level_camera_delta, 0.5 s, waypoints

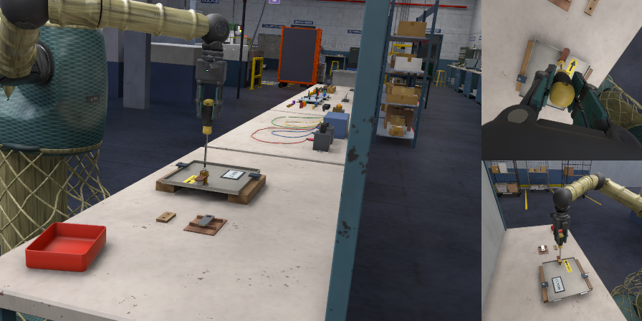R -79 211 1399, -1 100 -4, -99 -1 14, 31. Camera 466, 2 24 97, 100 -7 0

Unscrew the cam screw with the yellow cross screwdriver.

R499499500499622500470
